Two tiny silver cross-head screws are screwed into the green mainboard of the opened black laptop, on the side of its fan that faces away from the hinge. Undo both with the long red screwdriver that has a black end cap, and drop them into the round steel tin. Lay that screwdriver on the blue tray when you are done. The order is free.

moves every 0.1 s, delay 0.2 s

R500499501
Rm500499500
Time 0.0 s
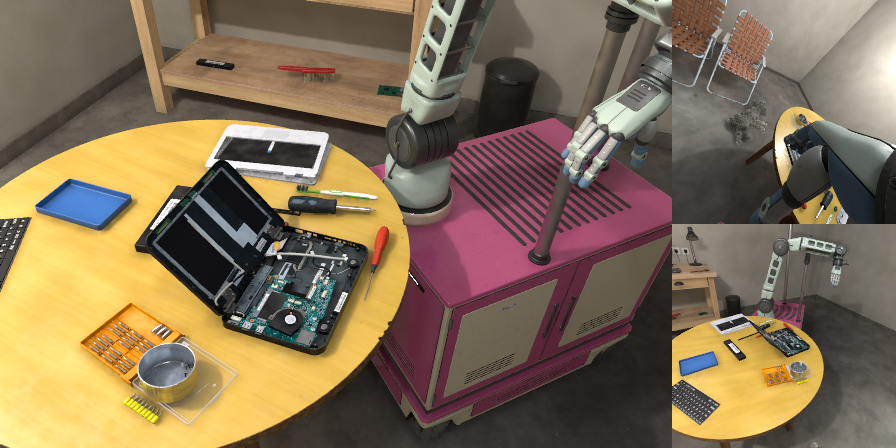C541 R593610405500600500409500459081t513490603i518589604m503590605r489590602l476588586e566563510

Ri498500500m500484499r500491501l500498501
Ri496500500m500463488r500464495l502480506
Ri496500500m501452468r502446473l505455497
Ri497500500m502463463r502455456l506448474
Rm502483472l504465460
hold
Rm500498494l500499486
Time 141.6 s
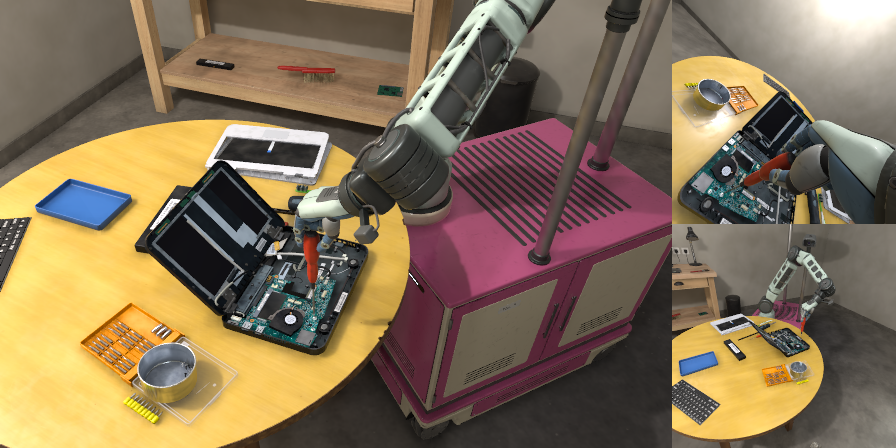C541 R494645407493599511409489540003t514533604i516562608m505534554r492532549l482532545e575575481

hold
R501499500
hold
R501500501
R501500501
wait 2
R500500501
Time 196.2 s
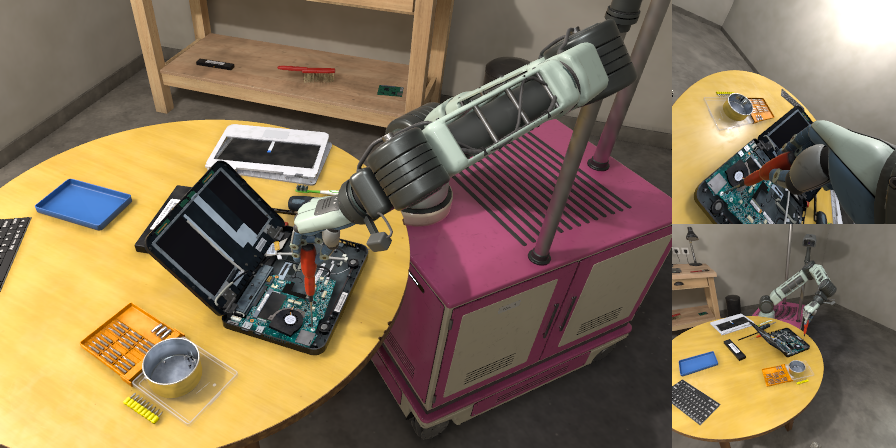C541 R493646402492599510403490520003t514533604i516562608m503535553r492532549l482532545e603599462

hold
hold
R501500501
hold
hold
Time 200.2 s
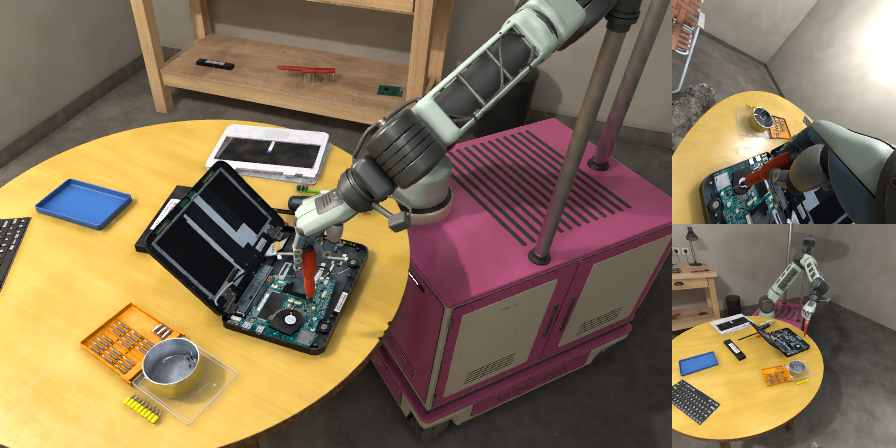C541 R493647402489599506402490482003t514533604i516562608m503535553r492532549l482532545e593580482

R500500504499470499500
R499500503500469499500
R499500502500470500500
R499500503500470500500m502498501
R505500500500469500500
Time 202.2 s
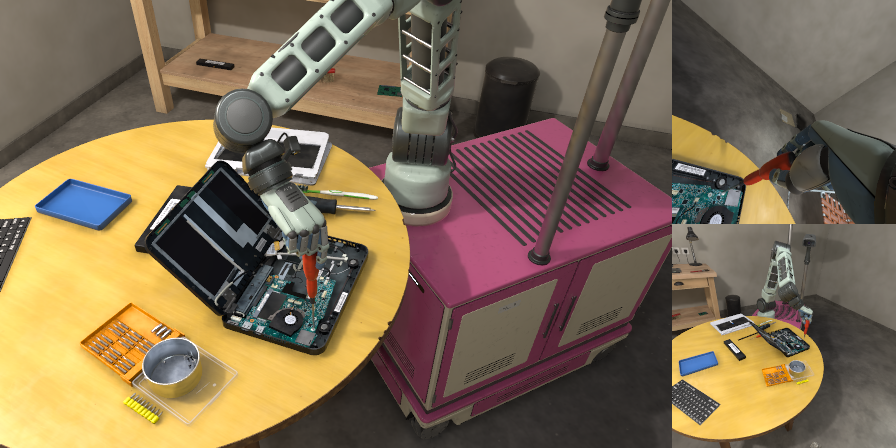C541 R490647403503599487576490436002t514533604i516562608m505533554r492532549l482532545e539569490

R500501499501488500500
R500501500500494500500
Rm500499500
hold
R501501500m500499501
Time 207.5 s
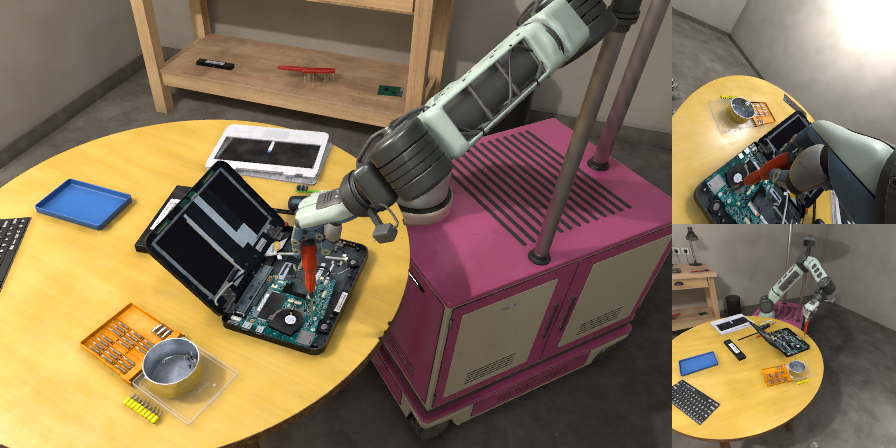C541 R493644402491599509402490515003t514533604i516562608m505534554r492532549l482532545e594586473

R501500501
R500501501
R500502501
R500503501
R500503501
R500502501
hold
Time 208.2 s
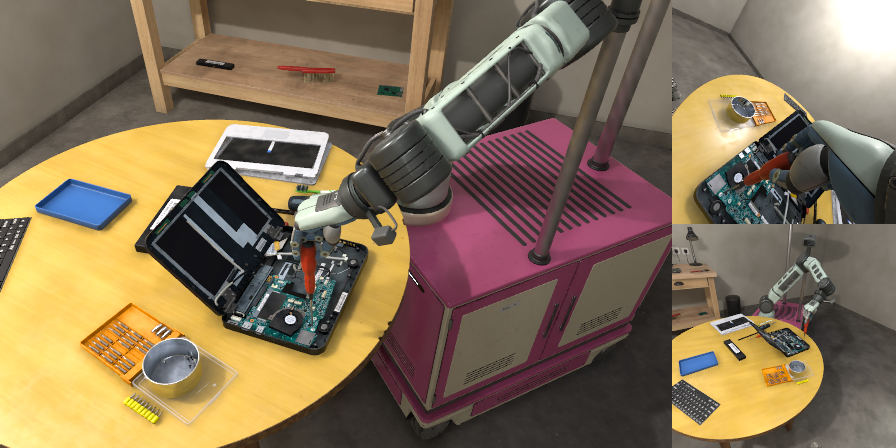C541 R493645402491599509402490515003t514533604i516562608m505534554r492532549l482532545e594586473

hold
hold
R501499501
R502500501
hold
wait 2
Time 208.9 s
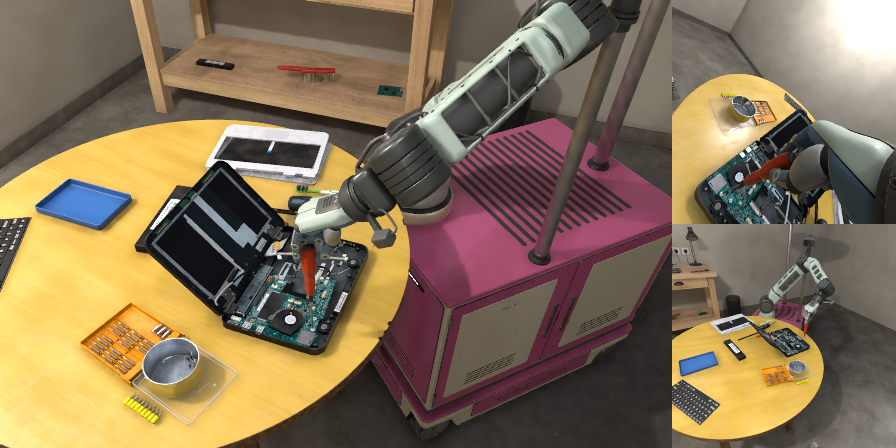C541 R493646402491599509402490515003t514533604i516562608m505534554r492532549l482532545e594586472

R500500500
hold
hold
R501499501
hold
hold
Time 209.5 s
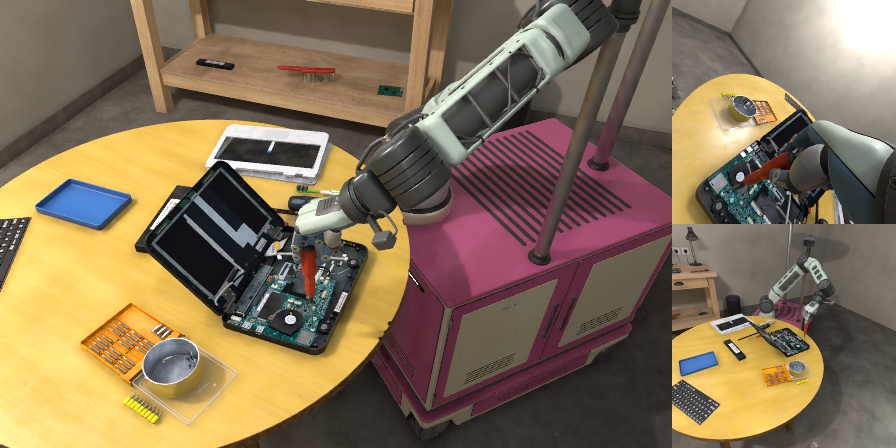C541 R493646401491599509402490515003t514533604i516562608m505534554r492532549l482532545e594587472

hold
R500498501
R500497501
hold
R501498502
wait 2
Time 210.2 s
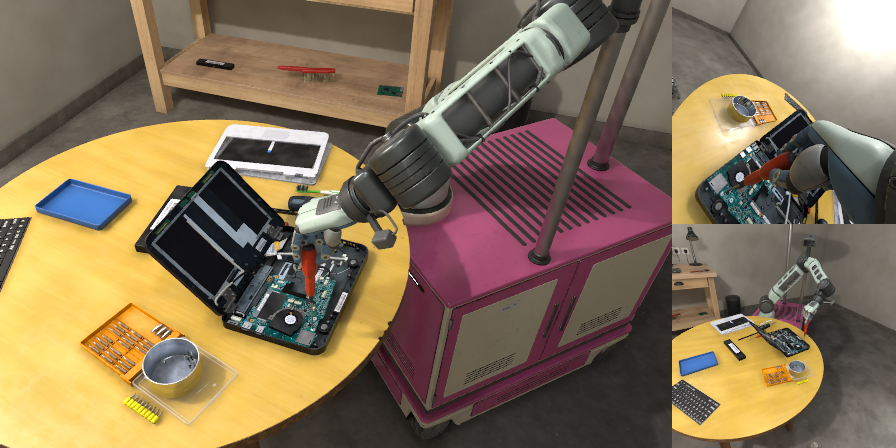C541 R493646402491599509402490515003t514533604i516562608m505534554r492532549l482532545e594586472

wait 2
R500500501
hold
R501500501
R501500501
hold
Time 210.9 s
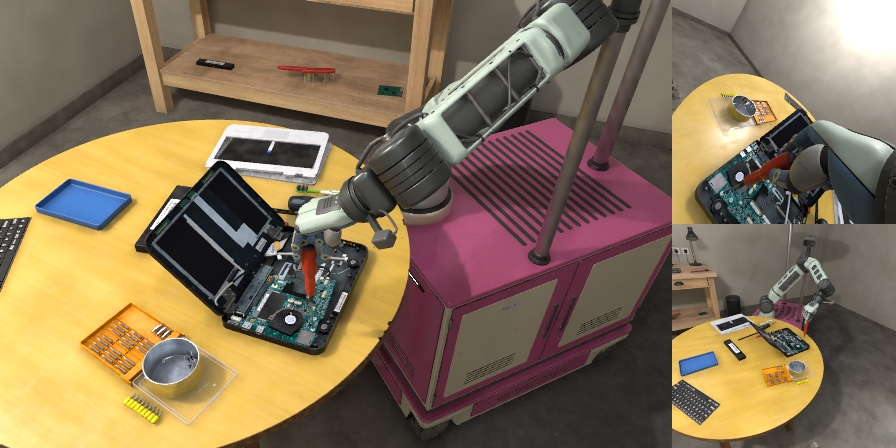C541 R493646402491599509402490515003t514533604i516562608m505534554r492532549l482532545e594586472

hold
hold
hold
R500498501
R500497501
hold
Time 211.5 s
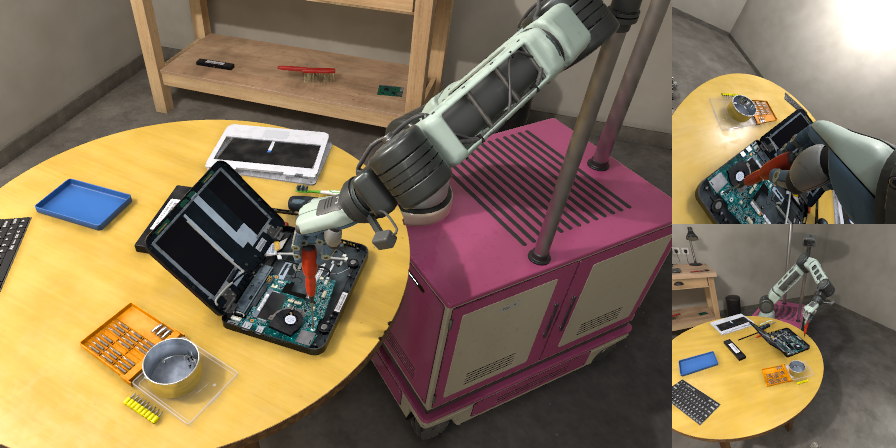C541 R493646402491599509402490515003t514533604i516562608m505534554r492532549l482532545e595586472

hold
R501498500
hold
R500499501
R500500501e497498501
R500500501
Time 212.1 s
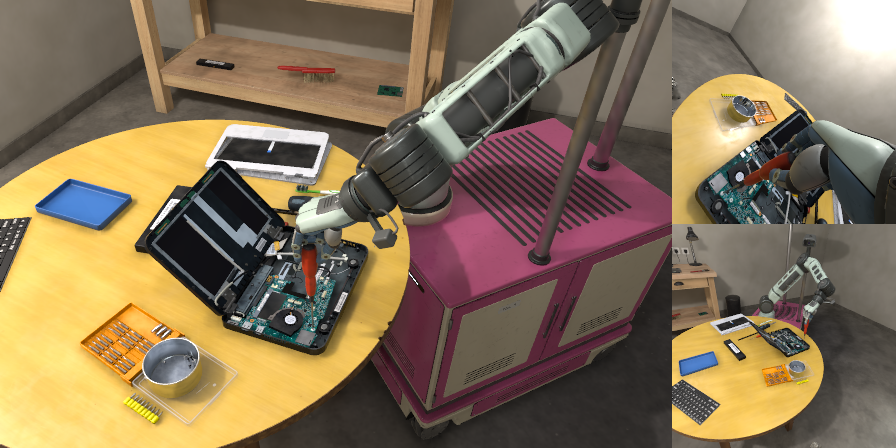C541 R493646402491599509402490515003t514533604i516562608m505534554r492532549l482532545e594586472

R500500501
hold
hold
hold
hold
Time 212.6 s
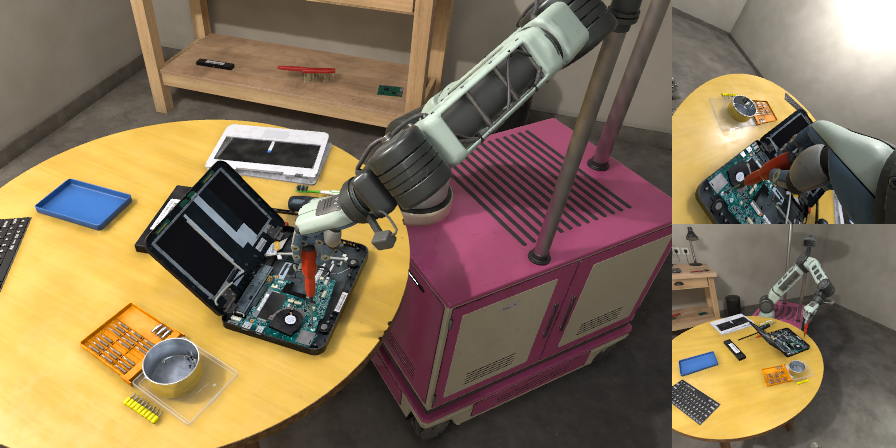C541 R493646402491599509402490515003t514533604i516562608m505534554r492532549l482532545e594586472

R501499501
hold
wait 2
R500500501
hold
R501500501500498500500
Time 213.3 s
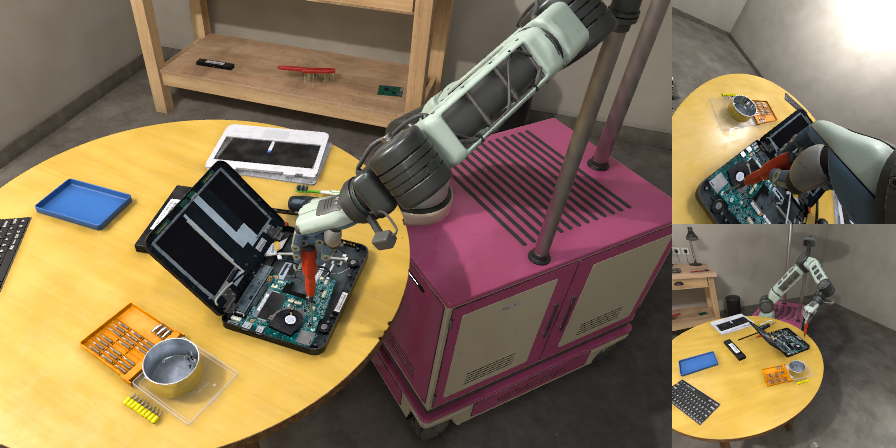C541 R493646402491599509402490515003t514533604i516562608m505534554r492532549l482532545e594586472

R501501501500496500500
R500500502500491500500
R501500502500485500500
R501500503500480500500m500500499
R500500503500476500500
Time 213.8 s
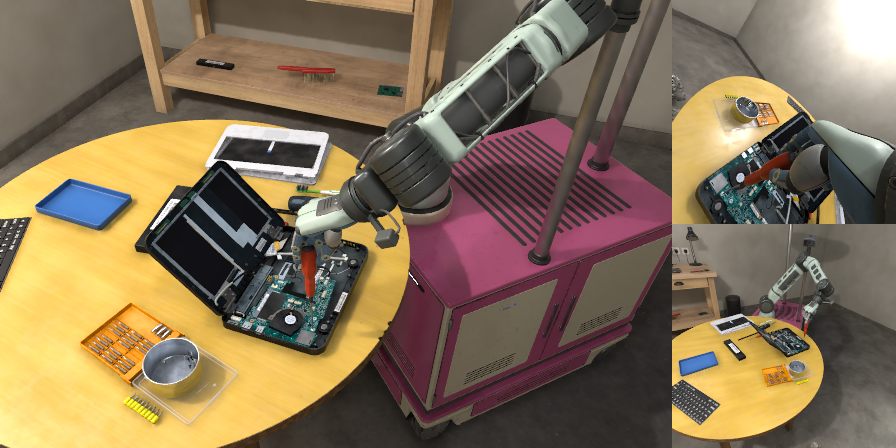C541 R493646402490599509401489508003t514533604i516562608m505534554r492532549l482532545e593584475

R500500504500474500500
R501500503499474500500
R500500503499474500500
R500499503500474500500m500499500
R499500503500474500500
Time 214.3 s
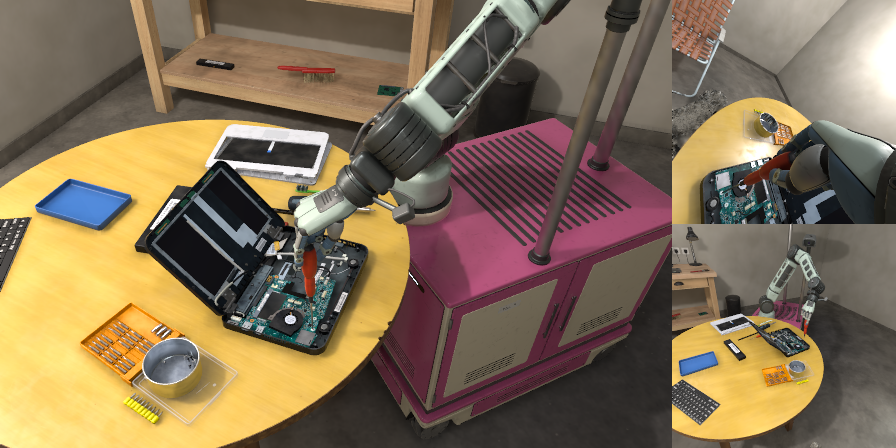C541 R493647403487599504407489465003t514533604i516562608m505534554r492532549l482532545e585573491

R499500503500473499500
R499500503500474499500m500501500
R499500503500474500500
R500500502500474500500m500502500
R499500503500474500500m500501501
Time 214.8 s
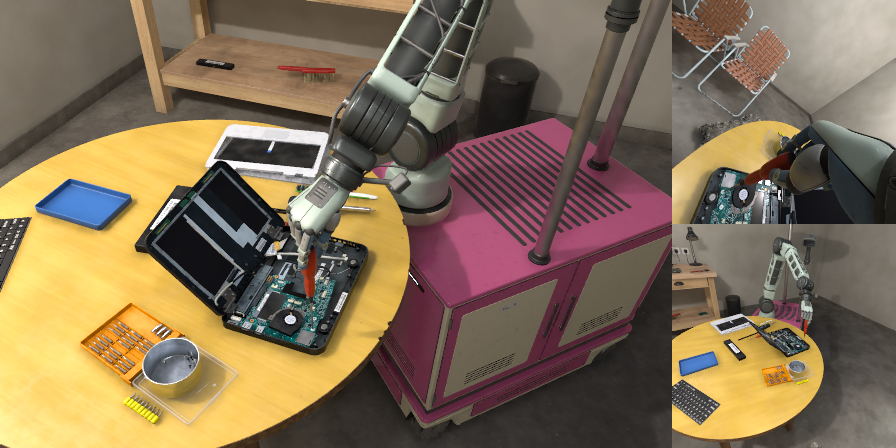C541 R493647403487599498434490425002t514533604i516562608m505533554r492532549l482532545e563563509

R499500502500474500500
R499500502500474500500m500498500
R499500501500474499500m500497500
R498500500500473499500
R498501500500473499500m500499499
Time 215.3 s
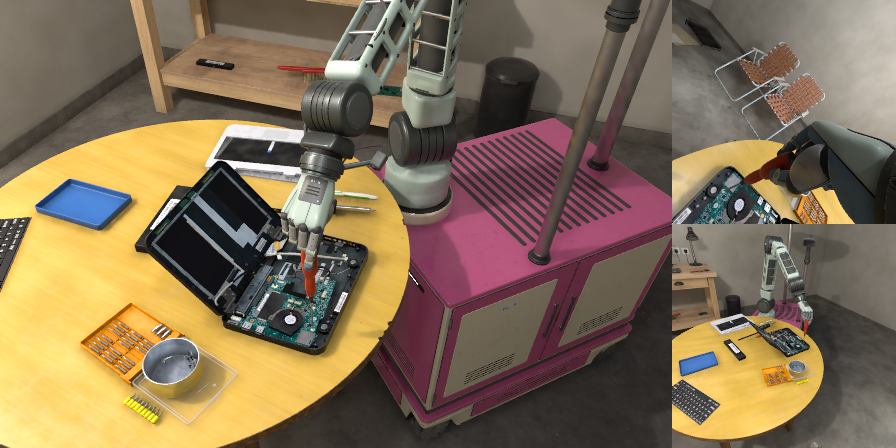C541 R492647404489599492477490403003t514533604i516562608m505535554r492532549l482532545e549561516

R499501500499473499500m500501499
R499500499499473500500m500502499
R498500499500473500500
R498501499501474499500m500501501
R498501499500473499500
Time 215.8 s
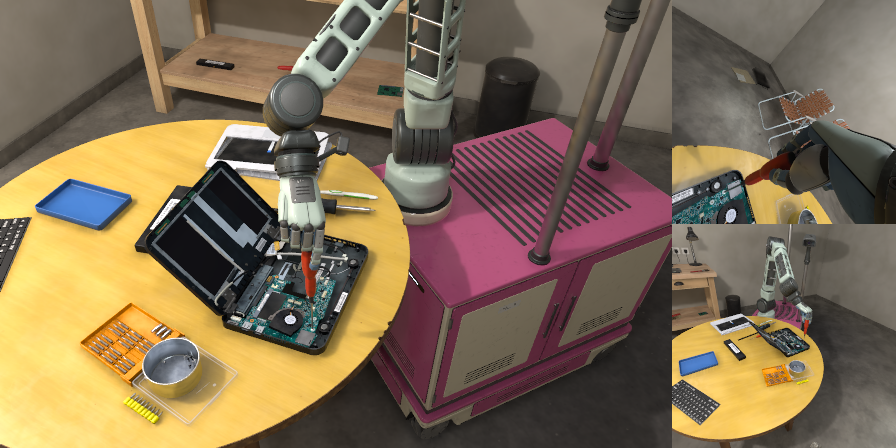C541 R491647404494599487526489404002t514533604i516562608m505533553r492532549l482532545e546563508

R499501499500473500500m500501502
R499501498500473500500m500500501
R499501498501474500500
R499501499501474499500m500499499
R500501498501475499500
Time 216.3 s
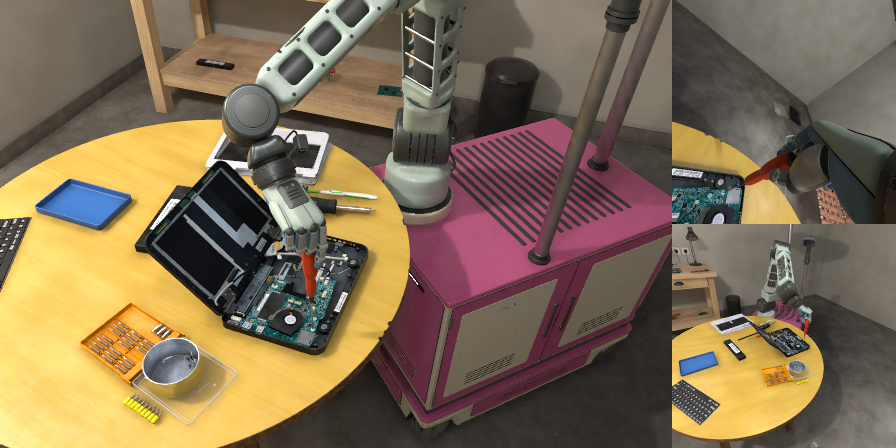C541 R490647403501599486568489428003t514533604i516562608m505535555r492532549l482532545e541568493

R500501499500478500500m500499498
R500501499500482500500m500499498
R500501499501488500500
R500501499501493500500
R501501500
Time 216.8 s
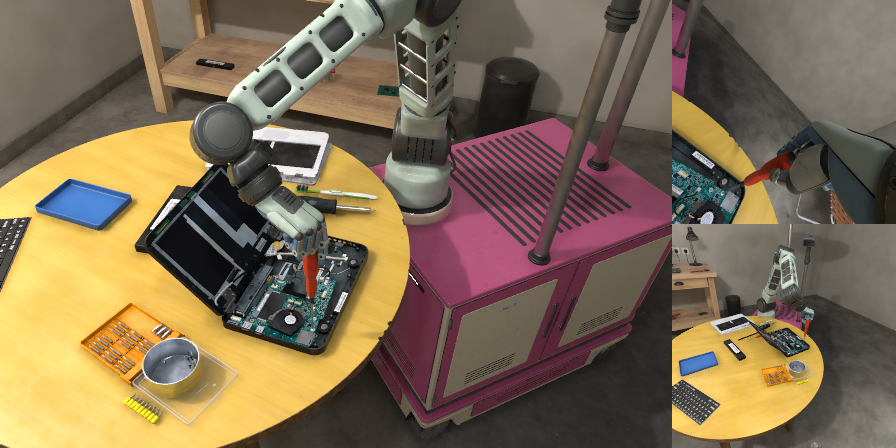C541 R490647402506599488592490462002t514533604i516562608m505533553r492532549l482532545e536573482

hold
hold
hold
R501498501
R501495501
R500493500m500501502e504501496
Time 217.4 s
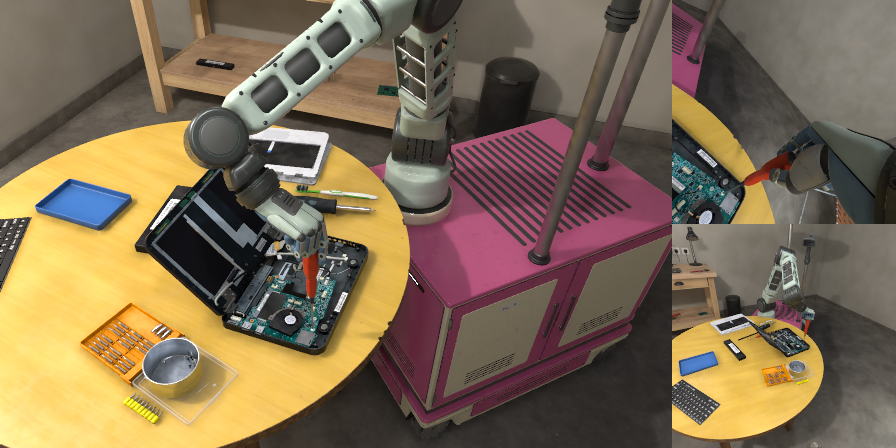C541 R490647402507599489594490468002t514533604i516562608m505533553r492532549l482532545e536574480

R500491500500501500500m500501501e507501496
R501492501500507500500e510499500
R502491502500515500500e515494507
R502488504500530500500
R503486505500543500500
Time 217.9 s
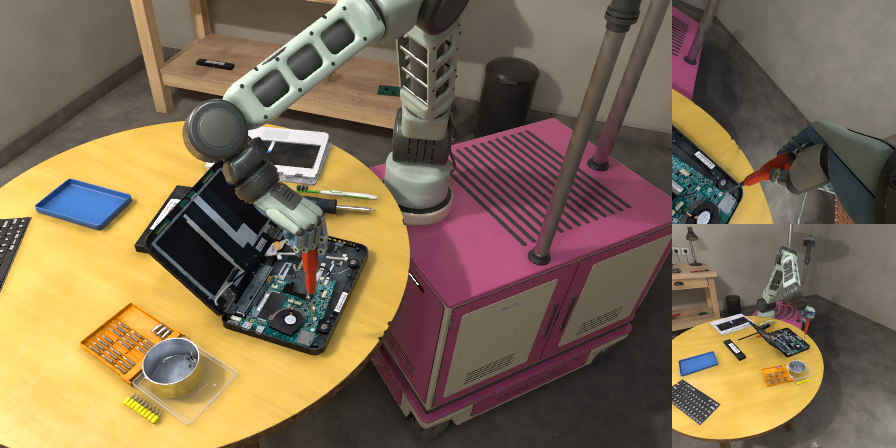C541 R490644402507599489593490464003t514533604i516562608m505534553r492532549l482532545e539574479

R503485505499549500500
R504487503499549500500e518479560
R504490503500544500500e510484556
R504491502500541500500e504488550
R504493501500536501500
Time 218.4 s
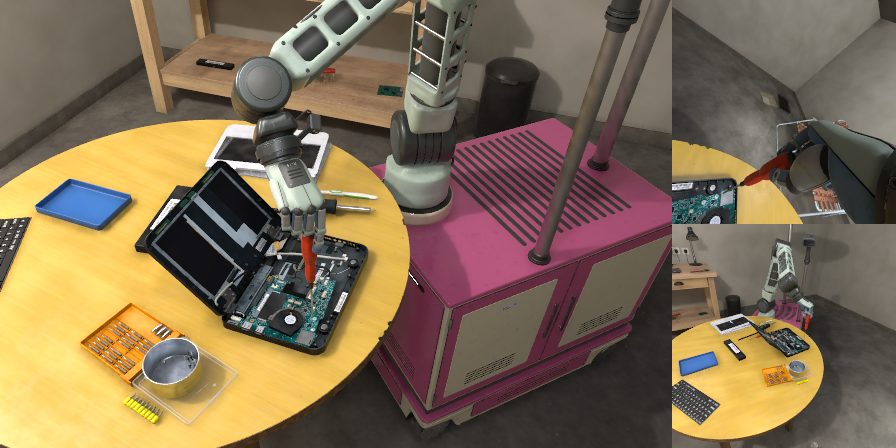C541 R491638404498599487543489411003t514533604i516562608m505534553r492532549l482532545e550565501

R503495500500530501500
R503497499500525501500
R503498500500524500500
R503498500500523500500
R502499499500523500500
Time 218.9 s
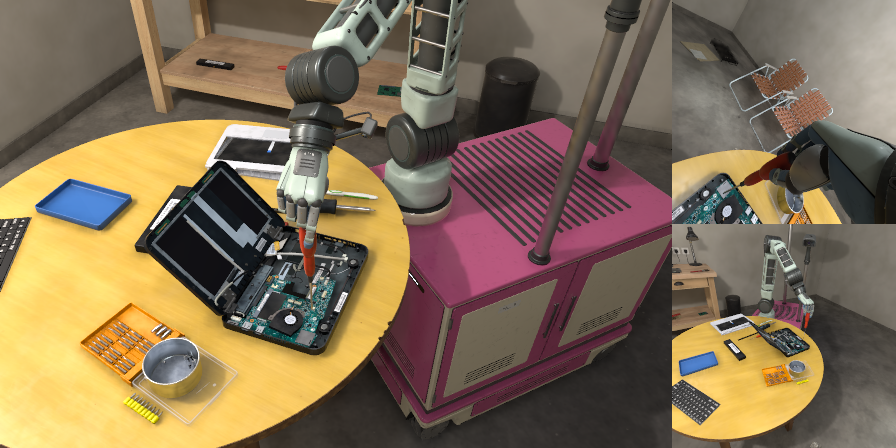C541 R492636404491599492482490402003t514533604i516562608m505534553r492532549l482532545e551561519

R502500498500524500500e508500495
R502500499500525501500e515501489
R501501500500526501500e527503481
R503503498500534500500e550510462
R502505497500544500500e569521442
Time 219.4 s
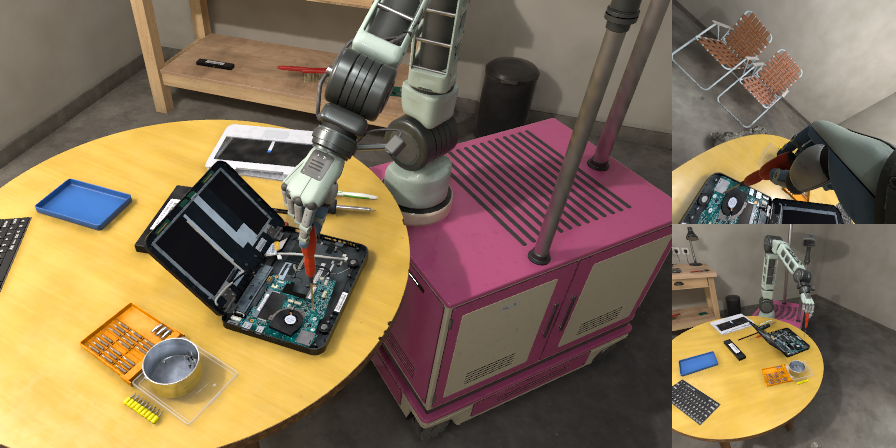C541 R492636404488599496442490419003t514533604i516562608m505534553r492532549l482532545e554561519

R502508496500548501500e572532430
R502510496500550501500e560541425
R501512497500546500500
R500512497500540500500
R500509498500531500500
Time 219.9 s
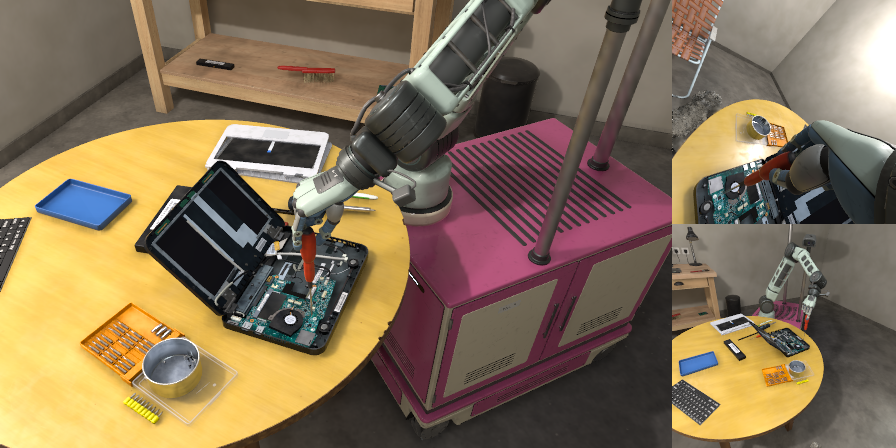C541 R493639403488599506402489483003t514533604i516562608m505534553r492532549l482532545e585574489

R500506498500523499500
R500503500500514499500
R500501501501507500500
hold
hold
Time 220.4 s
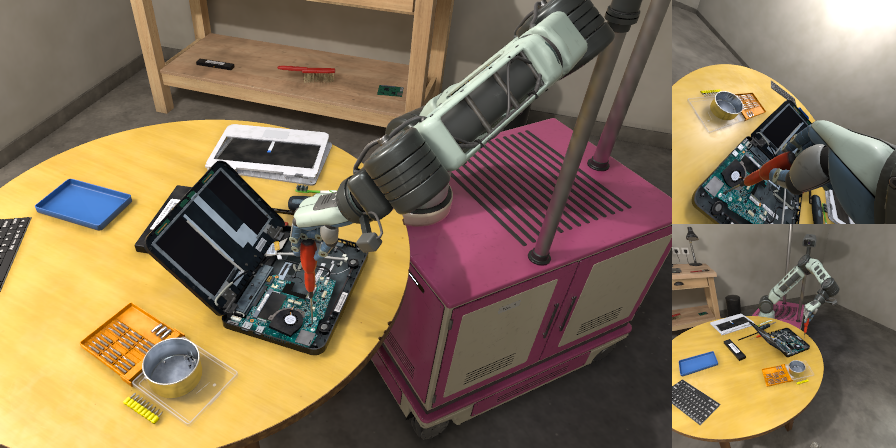C541 R493644401493599510407490535003t514533604i516562608m505534553r492532549l482532545e592589467

hold
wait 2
R500500501500502500500
R500501501500504500500
R500503500500505500500
R500503500500505500500
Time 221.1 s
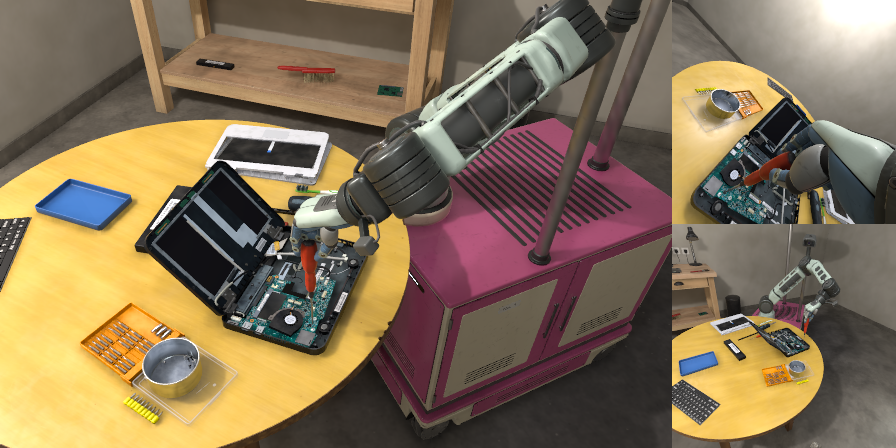C541 R493644401493599512408489538003t514533604i516562608m505534553r492532549l482532545e592590465

R500502501
R500501501
hold
R500500501
hold
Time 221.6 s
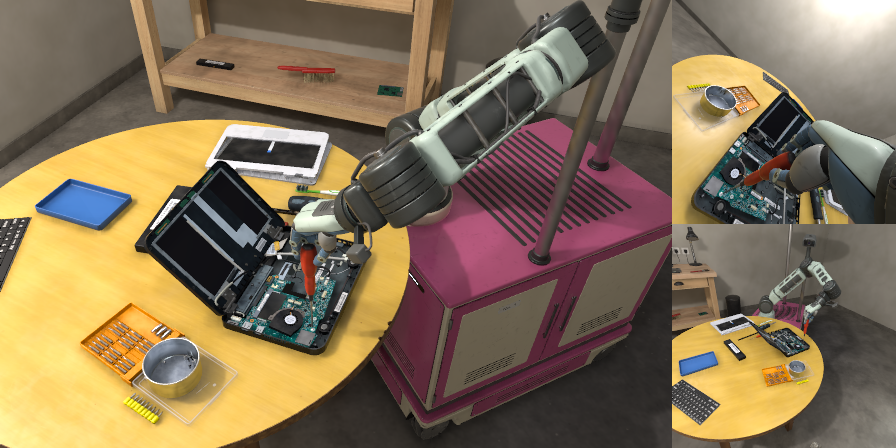C541 R493646401494599512411489544003t514533604i516562608m505534553r492532549l482532545e592593463

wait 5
R500499501
R500500501
hold
R501500501
hold
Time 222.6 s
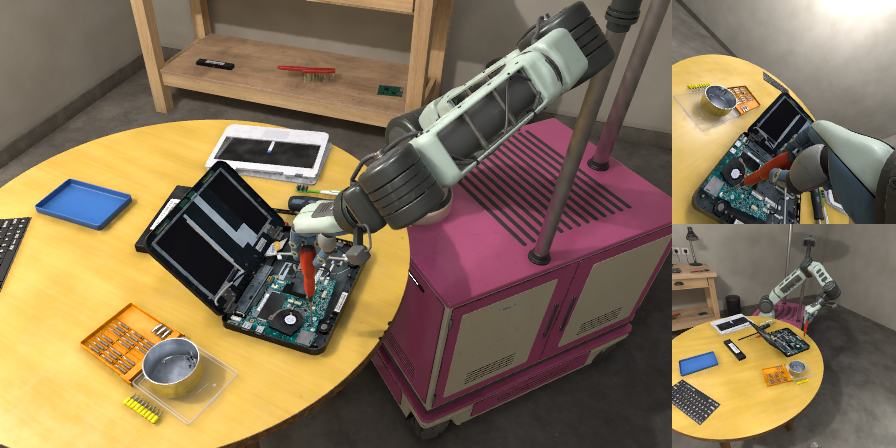C541 R493646401494599512411489544003t514533604i516562608m505534553r492532549l482532545e592593462

hold
hold
hold
R500499501
R500498501
R501497501
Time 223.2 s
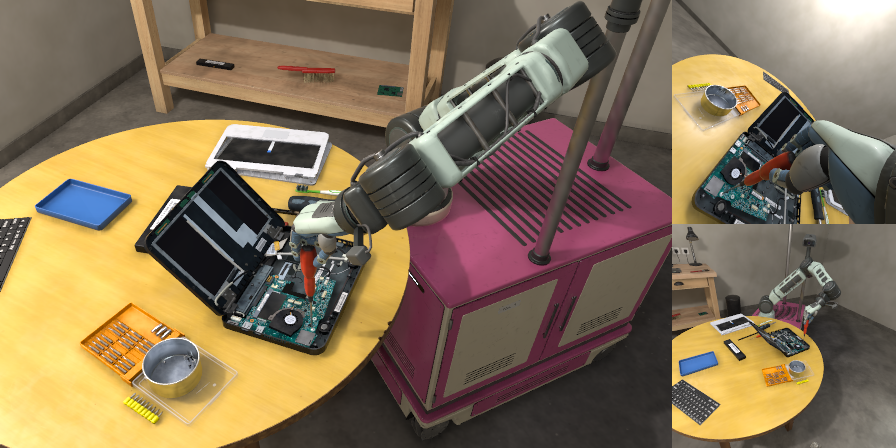C541 R493646401494599512411489544003t514533604i516562608m505534553r492532549l482532545e592593462

R501497501e498497502
hold
hold
hold
R501500501
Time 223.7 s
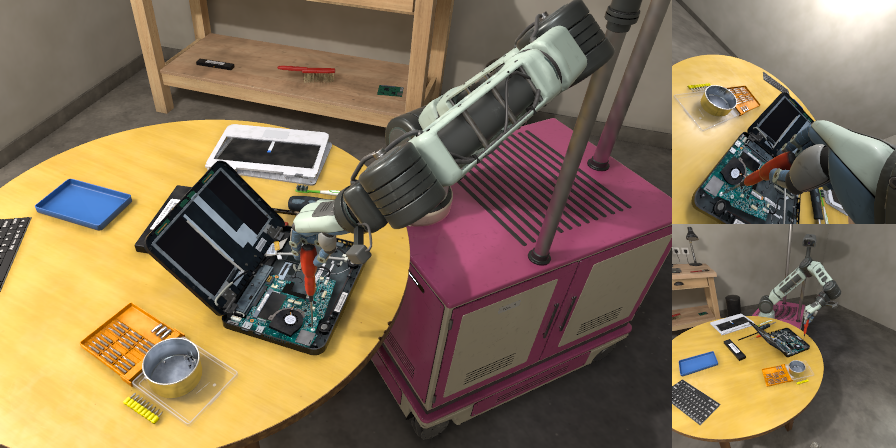C541 R493646401494599512411489544003t514533604i516562608m505534553r492532549l482532545e591592463

hold
R500500501
hold
hold
R501500501
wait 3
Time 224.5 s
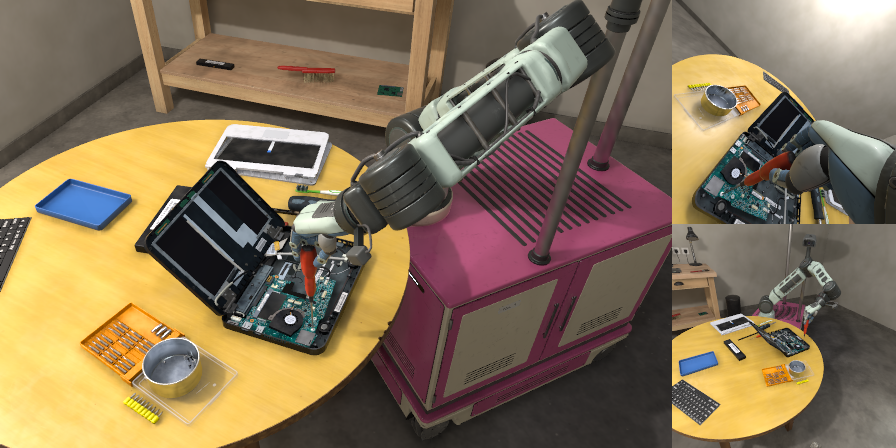C541 R493646401494599512411489544003t514533604i516562608m505534553r492532549l482532545e592592463

R500498501
R500497501
R500497501
R501497500
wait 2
R500499501
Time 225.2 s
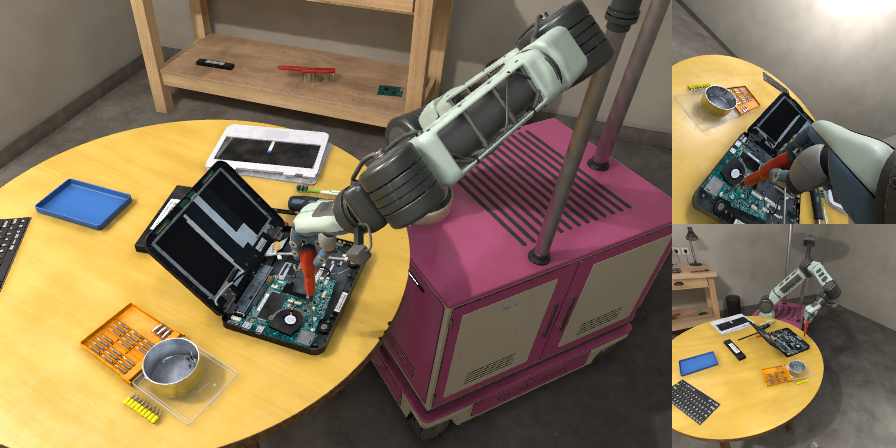C541 R493646401494599512411489544003t514533604i516562608m505534553r492532549l482532545e591592463

R500500501
hold
R500500501
hold
hold
R501499501
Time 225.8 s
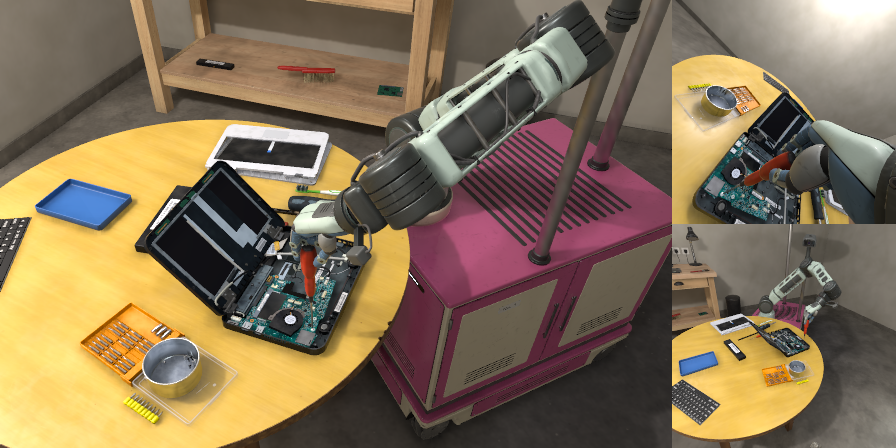C541 R493646401494599512411489544003t514533604i516562608m505534553r492532549l482532545e591592462

hold
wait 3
R500500501
R500501501499499500500
R501501502499496500500
R501501502500490500500
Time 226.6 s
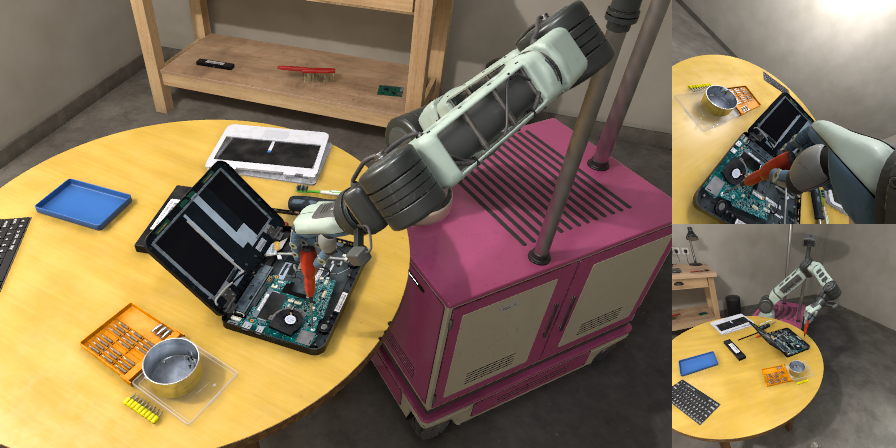C541 R493646401494599512411489544003t514533604i516562608m505534553r492532549l482532545e592592462

R501500502500482500500m500500501
R501500503500476500500m500499501
R501500504500472500500
R501500504500471500500
R501500504500470500500
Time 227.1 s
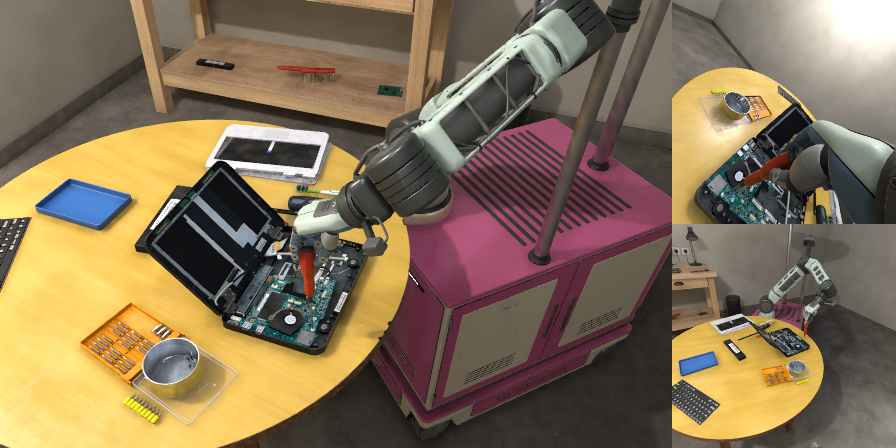C541 R493646401491599510403490521002t514533604i516562608m505534554r492532549l482532545e592586471

R501500503500470500500
R501500503499469500500
R500500503499469500500
R499500503500469500500
R500500503500469500500
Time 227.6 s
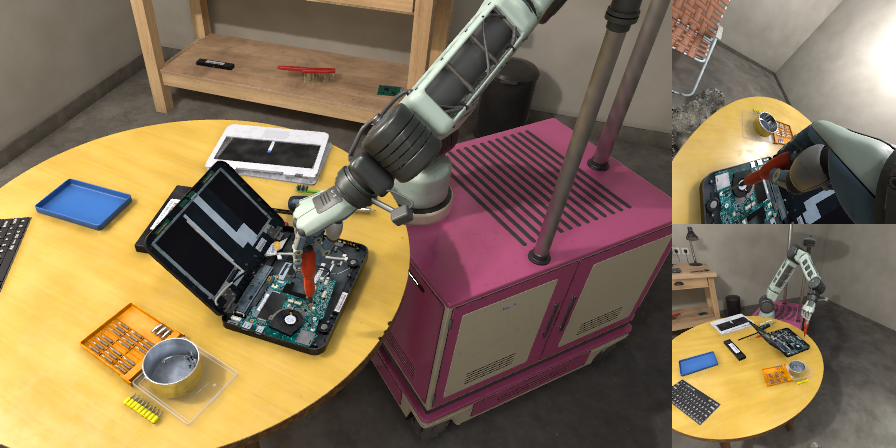C541 R493647402488599504407490466002t514533604i516562608m505533554r492532549l482532545e583572491

R499500503500469500500
R499500503500470500500m500501499
R500500503500470499500m500502499
R504500501498471497500m500502498
R501500501497475495500
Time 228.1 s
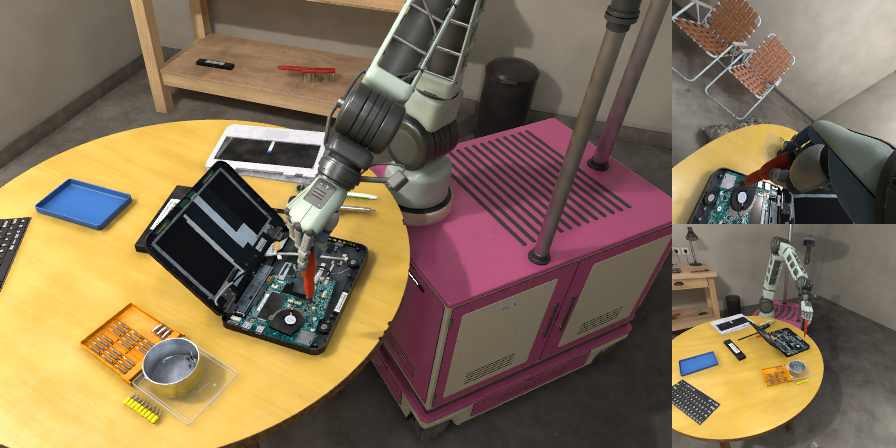C541 R492647403487599497440490421002t514533604i516562608m505533554r492532549l482532545e559562511

R497500502499473497500
R495501502501465503500m500499501
R497501501500463504500
R498500500499467501500
R498501499500469500500m500499501
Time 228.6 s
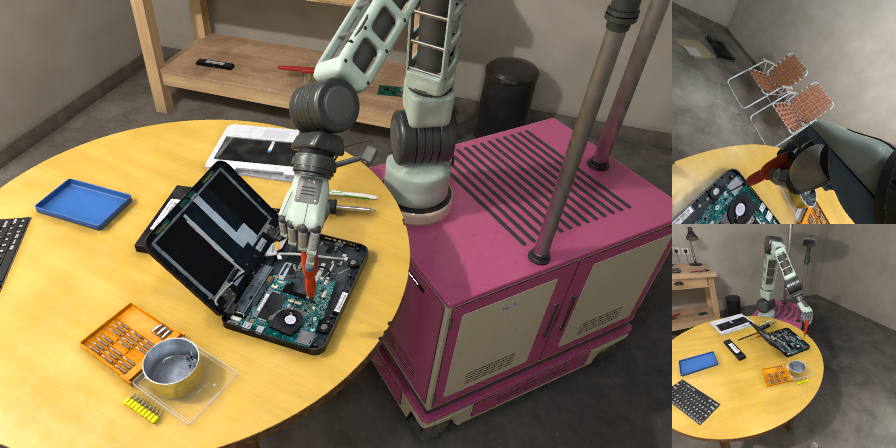C541 R492647404492599491490490401003t514533604i516562608m505535552r492532549l482532545e548562514

R498501499500468500500m500498502
R499501499500469499500
R499501498500469499500m500499501
R499501498500469499500m500501499
R499501498501469500500m500502498
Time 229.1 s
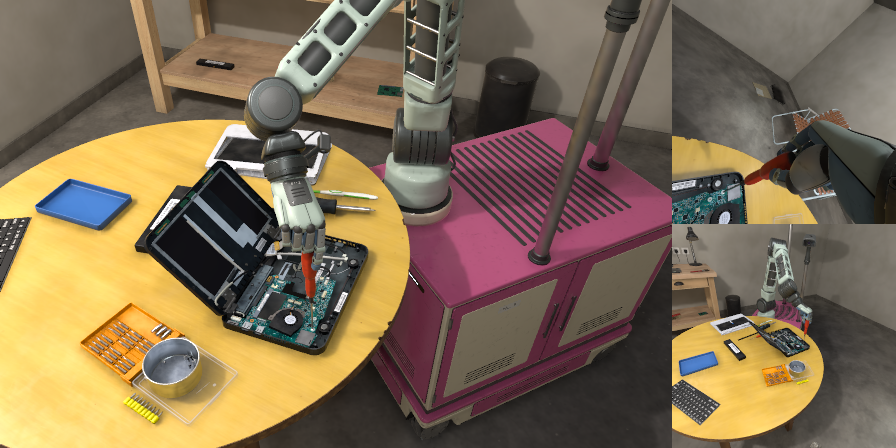C541 R491647403497599487547490412002t514533604i516562608m505533555r492532549l482532545e544565502

R499501498501469500500
R499501498501469499500m500502498
R499501498500471499500m500501499
R499501499500474500500
R501500499501479500500m500498501
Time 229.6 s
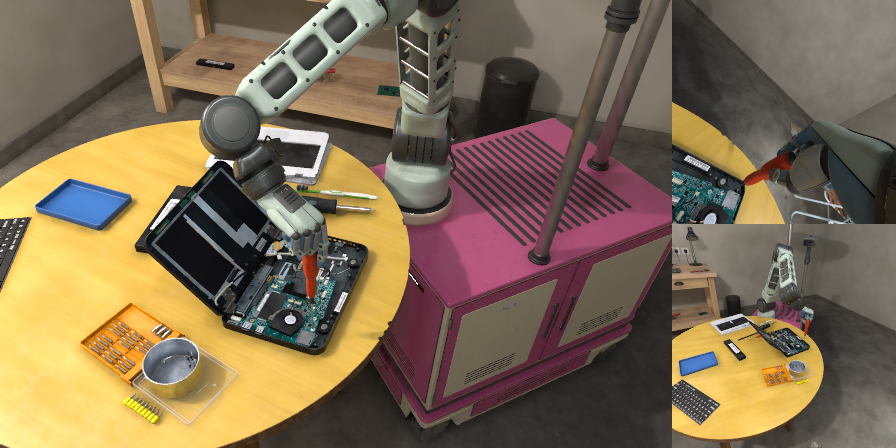C541 R490647402505599488587490451003t514533604i516562608m505535553r492532549l482532545e537572485

R501501499501486500500
R500501500501492500500
hold
Rm500501500
hold
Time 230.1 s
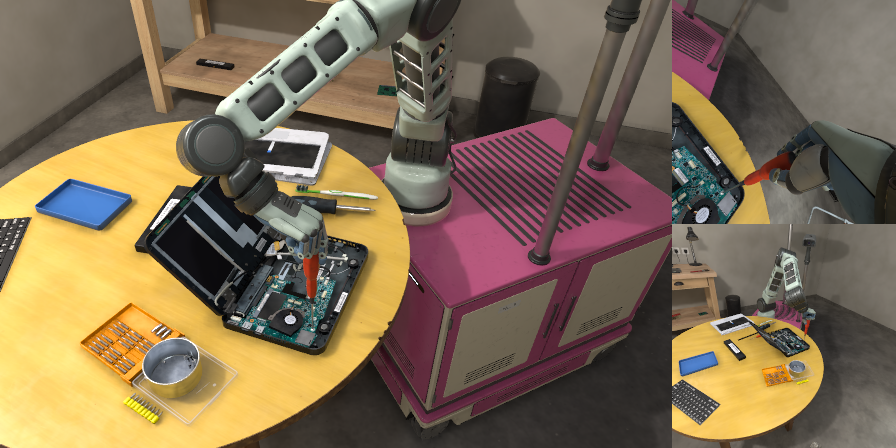C541 R490647402508599490598490482002t514533604i516562608m505533554r492532549l482532545e534577477

Rm500501501
hold
R501499500
R501497500e503501496
R501494500m500499499e505502495
R501492501e505501496
